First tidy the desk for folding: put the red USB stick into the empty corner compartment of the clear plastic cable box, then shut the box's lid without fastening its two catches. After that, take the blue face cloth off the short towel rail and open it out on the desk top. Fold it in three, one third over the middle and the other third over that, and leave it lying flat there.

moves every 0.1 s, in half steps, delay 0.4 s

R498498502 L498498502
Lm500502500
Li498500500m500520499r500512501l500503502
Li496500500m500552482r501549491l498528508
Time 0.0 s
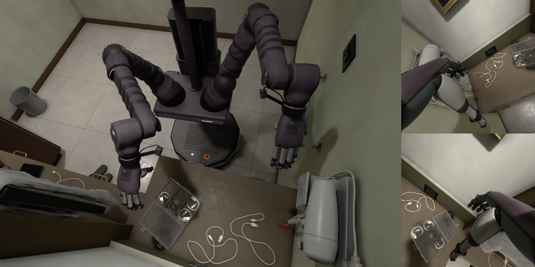C564 R433686284500600500480500402114t515476637i521609641m504609641r487610636l472611618e407643399 L548674314500600500520500598114t515524637i521391641m504391641r487390636l472389618e540638427

Li495500500m502564459r502570464l501567494
Li496500500m503546445r503556438l505573459
Lr502525454l506540441
Lr502504476l504509459
Lm500500496r501500491l502498483
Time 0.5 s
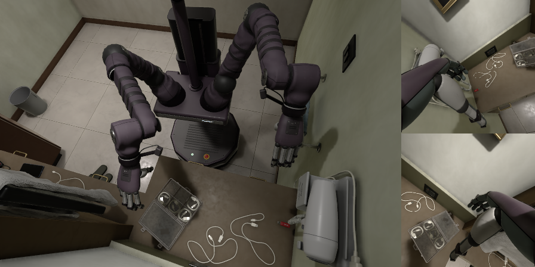C564 R433686284500600500480500402114t515476637i521609641m504609641r487610636l472611618e407643398 L548674314500600500520500598104t515525637i519391641m504419636r488413636l471399623e540638427

Ll501499494
Rm500498500 Lm500500499
Ri498500500m500476498r500488501l500497502
Ri496500500m501444479r501451491l498472508
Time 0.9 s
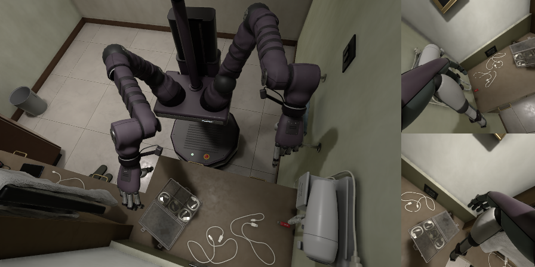C564 R433686284500600500480500402114t515476637i521609641m504609641r487610636l472611618e407643398 L548674314500600500520500598081t515525637i515391641m507465582r491468575l477469569e540638427

Ri495500500m502436453r502430464l501433494
Ri496500500m502459448r503444438l505427459
Rm502485466r502475454l506460441
Rl504491459
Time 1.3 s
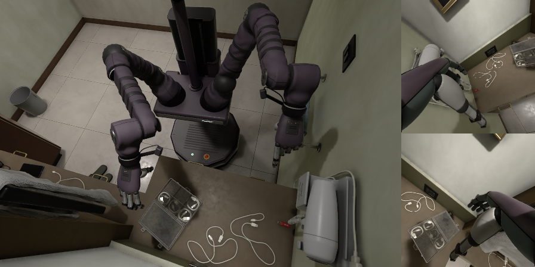C564 R433686284500600500480500402114t515476637i520609641m504601640r487606636l472610619e407643398 L548674314500600500520500598082t515525637i515391641m507465580r491468570l478468563e540638427

Rm500499495r501500492l502502483
Rr500501493l501501494
R498502502 L499502504
R498514502e500516500 L499514504e500516500
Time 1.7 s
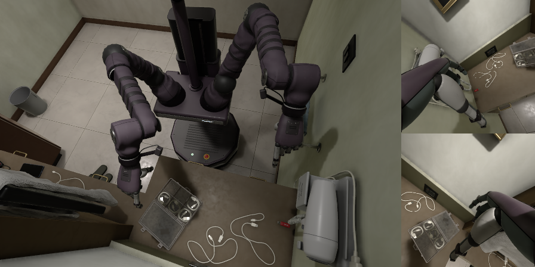C564 R433686284500600500480500402082t515475637i515609641m506536585r490532579l476529581e407643398 L548674314500600500520500598082t515525637i515391641m507465580r491468570l478468563e540638427

R498532502e500534500 L499532504e500534500
R499552504e498548500 L498550502e500550500
R498562502e498554502 L498562502e500554500
R498562502e498554502 L496562503e500554502
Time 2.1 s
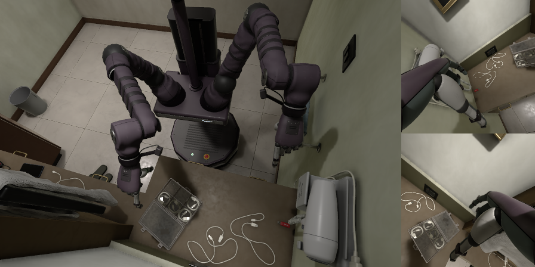C564 R433686284500600500480500402082t515475637i515609641m506535580r491532570l478532563e407643398 L548674314500600500520500598082t515525637i515391641m507465580r491468570l478468563e540638427

R496558503e500554500 L496558503e500554502
R499552504e500554500 L498552502e500554500
R499550504e500554500 L498550502e500554498
R498550502e500554500 L498550502e500554498
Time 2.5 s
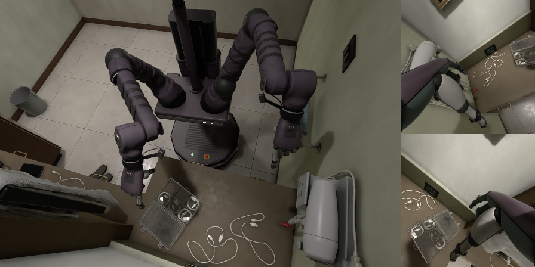C564 R433693284500600500480500402082t515475637i515609641m506535580r491532570l478532563e406649399 L548681314500600500520500598082t515525637i515391641m507465580r491468570l478468563e540644427

R498550502e500554500 L498550502e500554500
R498546502e500554498 L498546502e500554498
R498534502e502550498 L498534502e499550496
R498518502
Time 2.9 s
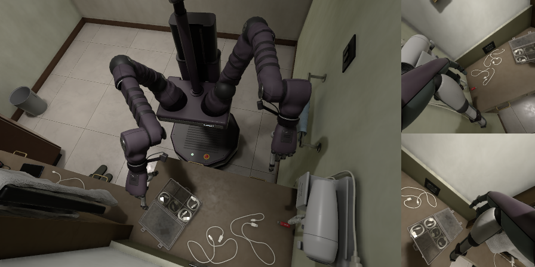C564 R433702285500600500480500402082t515475637i515609641m506535580r491532570l478532563e406658399 L548691314500600500520500598082t515525637i515391641m507465580r491468570l478468563e540653427

hold
hold
hold
L493516493499496494500t500497501i500504500
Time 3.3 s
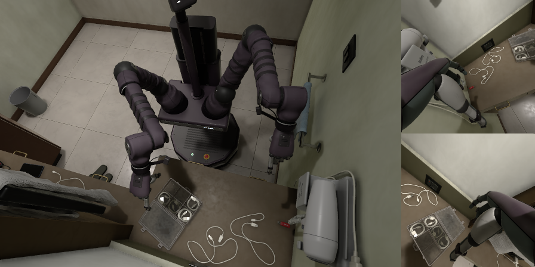C564 R433710284500600500480500402082t515475637i515609641m506535580r491532570l478532563e406666399 L548699314500600500520500598082t515525637i515391641m507465580r491468570l478468563e540661427

L486538482499492486500t500489502i500512500
L475570466501484475500i500512500
L468592453502478469500t500486501i500512500
L464608444501476463500t500487500i500512500
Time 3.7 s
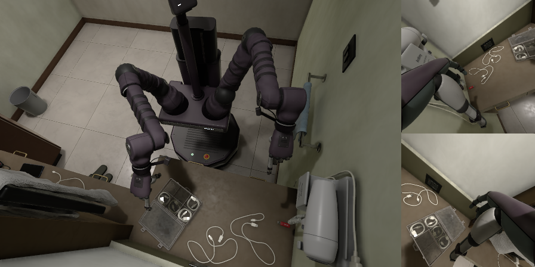C564 R433711284500600500480500402082t515475637i515609641m506535580r491532570l478532563e407668399 L548700314500600500520500598081t515525637i515391641m507465580r491468570l478468563e540663427

L463614438500476461500t500488500i500512500
L469616435498482462500t500489500i500512500
L476616431497486464500t500488500i500512500
L487614427495494466500t500490500i500512500
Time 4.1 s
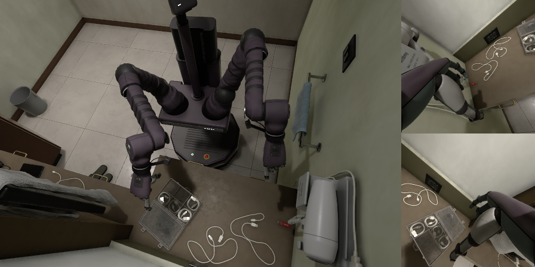C564 R433711284500600500480500402082t515475637i515609641m506535580r491532570l478532563e407668398 L545711308513599502511497599057t515509640i515407641m507465580r491468570l478468563e538663425

L497612423496502470500t500493500i500510500
L510608420494512473500t500496500i500505500
L522604418493520477500t500496500i500503500
L532598418494526479500t500503500i500504499
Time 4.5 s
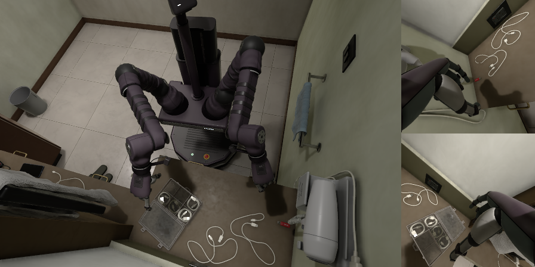C564 R433711284500600500480500402082t515475637i515609641m506535580r491532570l478532563e407668399 L542729297533594505499495600033t515493640i515423641m507465580r491468570l478468563e537662414

L540594416492530481500t500494499i501513496m500500497r500499498l500500497
L547592417493534483500t500498500i500499500m499500500r500499500l500500499
L549590419493536483500t500492499i500503500m500500499r500500499
L554590424495532485500t500501500i500493502m500500502r500501501l500500502
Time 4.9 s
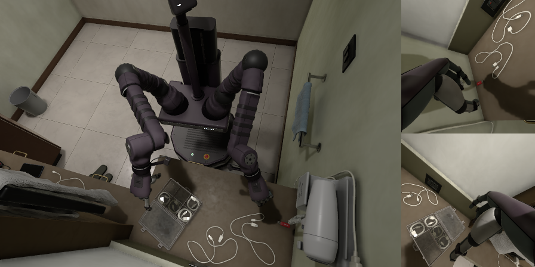C564 R433711284500600500480500402082t515475637i515609641m506535580r491532570l478532563e407668399 L545746284547588500505498600023t515487640i515431641m507465580r491468570l478468563e538665399

L558588433496528489500t500501500i500496501l500500501
L563582447496520493500m500500501r500500501
L563576461
L556562474497506496500
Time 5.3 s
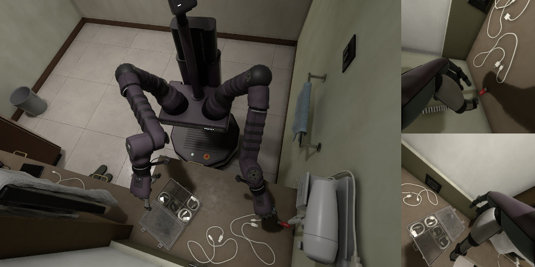C564 R433711284500600500480500402082t515475637i515609641m506535580r491532570l478532563e407668399 L552761269554583488523499597016t515482639i515437640m506465579r491468569l478468562e541671386

L546546485498502498500
L529526492
L514512497
hold
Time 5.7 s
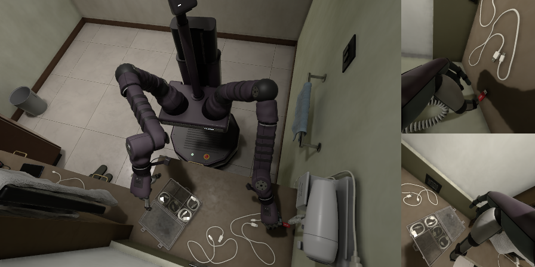C564 R433711284500600500480500402082t515475637i515609641m506535580r491532570l478532563e407668399 L561775260556581481533499595020t515484639i515432641m506465580r491468570l478468563e547680375

hold
L500498502
hold
hold
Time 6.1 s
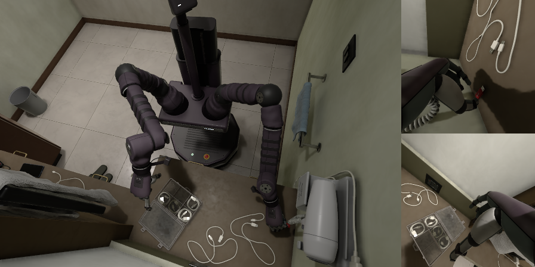C564 R433711284500600500480500402082t515475637i515609641m506535580r491532570l478532563e406668399 L566780258556580480533500594020t515484639i515432641m506465580r491468570l478468563e551685372

hold
L498494502
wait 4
L498500502
L502504502
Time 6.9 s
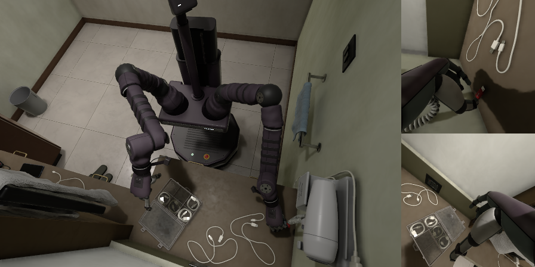C564 R433711284500600500480500402082t515475637i515609641m506535580r491532570l478532563e406668399 L566780258556580480533500594020t515484639i515432641m506465580r491468570l478468563e552685372

L504508501
L508510500
L508510498500502500500
L508510498
L506508499
L506508499
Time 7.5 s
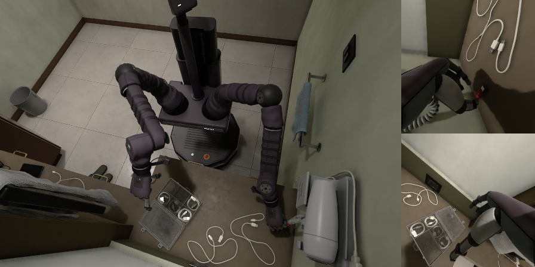C564 R433711284500600500480500402082t515475637i515609641m506535580r491532570l478532563e406668399 L567780258556580480533500594020t515484639i515432641m506465580r491468570l478468563e552685372

L506508499
L508510498
L508510498
L508510498
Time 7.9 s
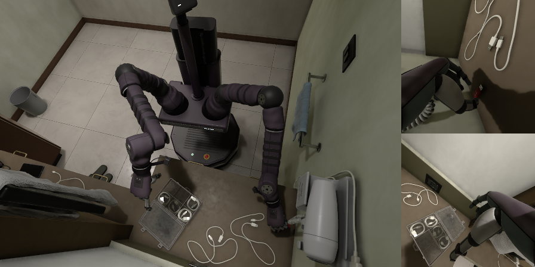C564 R433711284500600500480500402082t515475637i515609641m506535580r491532570l478532563e406668399 L568783258556580480534500594020t515484639i515432641m506465580r491468570l478468563e553687371

L508510498
L508510498
L506510499
L504510499
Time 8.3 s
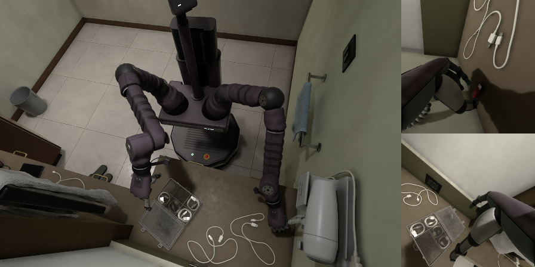C564 R433711284500600500480500402082t515475637i515609641m506535580r491532570l478532563e406668399 L569785257556581480534500594020t515484639i515432641m506465580r491468570l478468563e555688371

L500510500
L498512502
L498512502
L500512502
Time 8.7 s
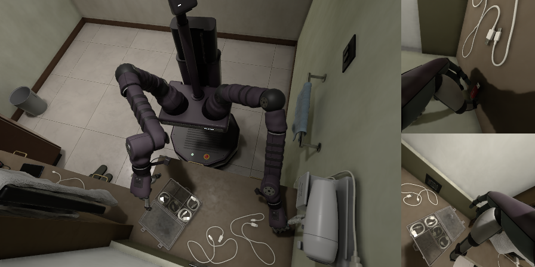C564 R433711284500600500480500402082t515475637i515609641m506535580r491532570l478532563e406668399 L571787257556580480534500594020t515484639i515432641m506465580r491468570l478468563e556690370

L498498502
hold
hold
hold
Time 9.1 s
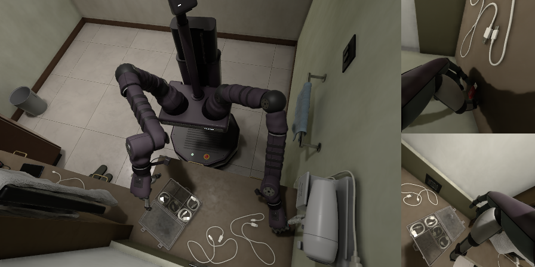C564 R433711284500600500480500402082t515475637i515609641m506535580r491532570l478532563e406668399 L571789256556580480534500594020t515484639i515432640m506465580r491468570l478468563e557692369

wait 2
L500496502t500498500
Lt500488500i500512500
Lt500488500
L500496502t500489500i500513500
Lt500499500i500503499
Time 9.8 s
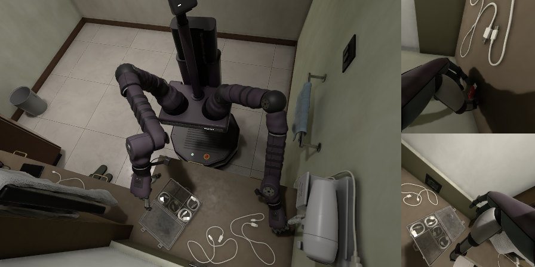C564 R433711284500600500480500402082t515475637i515609641m506535580r491532570l478532563e407668399 L571789256556580480534500594021t515484639i515432640m506465580r491468570l478468563e557692369

Lt501496499i501507497m500500497r500500498l500500498
Lt501493498i501508496m500500496r500500496l500500497
Lt501496499i501503499m500500496l500500497
Lt500495499i500504499m500500496r500500496l500499497
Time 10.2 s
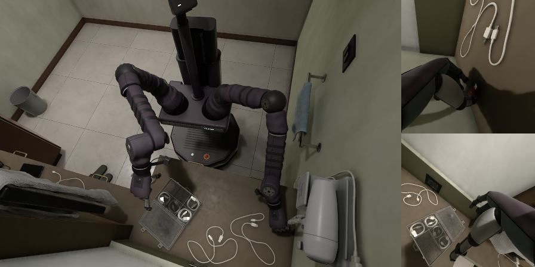C564 R433711284500600500480500402082t515475637i515609641m506535580r491532570l478532563e406668399 L571789256556580480534500594004t515473640i515443641m507465580r491468570l478468563e557692369

Lm500500496r500499496l500499497
Li500505499m500500496l500499497
R496502503500504498500t500510502i500488500 L495492503t500494499m500500496r500499497l500499497
R492510502501510496500t500511502 L485482507
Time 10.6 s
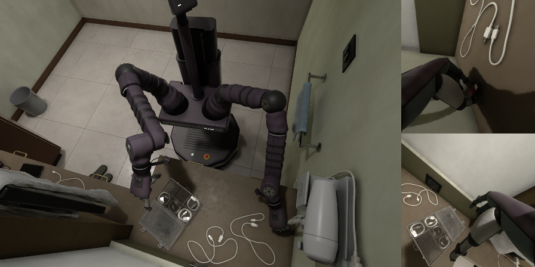C564 R433711284500600500480500402082t515475637i515609641m506535580r491532570l478532563e406668399 L571789256556580480534500594003t515473639i515444640m507465576r491468567l478468560e557692369

R486520501502522491500t500515502i500489500 L474468511i501506498m500498498r500498498l500499498
R480532500505532487500i500488500 L460452516
R473540499507540482500i500488500 L445444521
R471544500506544480500i500488500 L432440526498500502500
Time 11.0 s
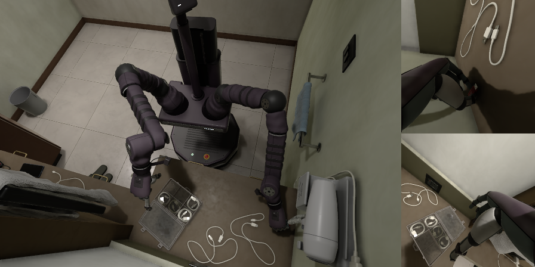C564 R433711284500600500479500402078t515477638i515606641m506535580r491532570l478532563e406668399 L571788256556581480534500594003t515473639i515444641m507465571r491467562l478467556e557691369

R471546500506546480500t500505498i500488500 L413444532499496504500
R471546500507546482500t500508499i500488500 L395450537500492508500
R471546500509546482500t500510500i500489500 L378456541500488510500
R469546500509546482500t500511500i500495500 L370460544500486512500
